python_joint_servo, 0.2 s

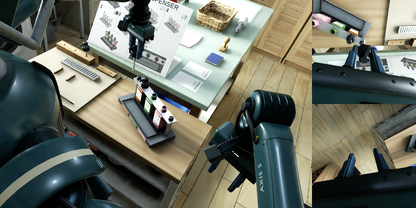R joints 101 76 -79 118 -77 108 -135, 359 -340 1075, 0 0 -100, 1 100 0, 46. L joints 99 33 -87 84 96 -98 52, 523 167 1046, 2 0 -100, -2 100 0, 30. Torso joints 390. Base. Camera 5 -396 1536, 57 46 -69, 73 -66 16
right.servo_j([1.763, 1.323, -1.374, 2.056, -1.339, 1.885, -2.358])
right.gripper.move(0.046)
left.servo_j([1.728, 0.584, -1.525, 1.459, 1.672, -1.708, 0.900])
left.gripper.move(0.030)
torso.move(0.390)
base.move(0.000, 0.000, 0.000)

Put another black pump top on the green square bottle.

right.servo_j([1.768, 1.321, -1.370, 2.052, -1.334, 1.892, -2.358])
left.servo_j([1.737, 0.438, -1.534, 1.375, 1.687, -1.696, 0.912])
left.gripper.move(0.000)
torso.move(0.386)
